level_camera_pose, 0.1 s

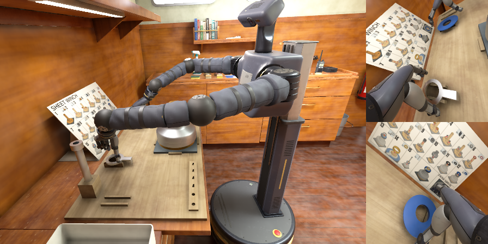R -274 455 1021, -3 100 0, -100 -3 -3, 96, tips 15 -32 111, 21 126 111, 4 126 112, -12 126 108, -30 122 87. L -309 445 656, 0 100 0, 55 0 -83, 96, tips 15 8 124, 24 -102 125, 6 -102 125, -10 -40 66, -21 -39 59. Base. Camera 510, -2 43 90, 100 4 0
R431614505497600500400497497096t500500500i500500500m500500500r500500500l500500500 L423611414500600500555500417096t500500500i500500500m500500500r500500500l500500500 B500500500

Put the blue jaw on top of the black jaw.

Rt500502502i500498502m500498502r500498502l501498503 L423612414500600500555500417094t500496500i500502500m500503500r500500499
